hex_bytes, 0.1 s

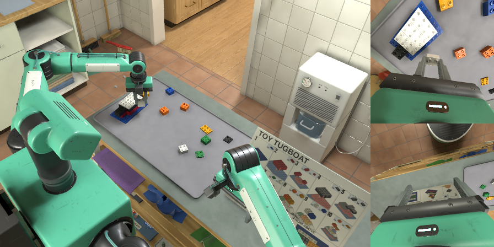R 144 903 541, 0 100 0, -69 0 72, 110. L -187 1064 1161, 0 100 0, 100 0 6, 31. Base. Camera 1158, 1 72 69, 100 -1 0

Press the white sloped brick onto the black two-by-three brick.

8008008008008008000007F57777F88028018F3D67800800800
